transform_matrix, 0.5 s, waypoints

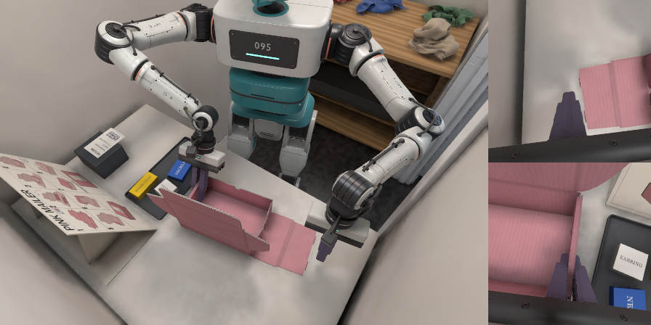R 502 -103 21, 45 -5 -89, -11 -99 0, 9. L 585 287 52, 18 -3 -98, -12 -99 1, 0. Base. Camera 881 198 800, -56 -21 -80, -31 95 -3
right matrix: 0.888 -0.110 0.446 0.502 -0.100 -0.994 -0.046 -0.103 0.449 -0.003 -0.894 0.021; gripper: 0.009
left matrix: 0.977 -0.119 0.178 0.585 -0.116 -0.993 -0.027 0.287 0.180 0.005 -0.984 0.052; gripper: 0.000
base: 0.000 0.000 0.000

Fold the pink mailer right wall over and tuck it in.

right matrix: 0.892 -0.113 0.437 0.502 -0.103 -0.994 -0.048 -0.103 0.440 -0.002 -0.898 0.019; gripper: 0.007
left matrix: 0.977 -0.120 0.177 0.582 -0.117 -0.993 -0.027 0.284 0.179 0.005 -0.984 0.055
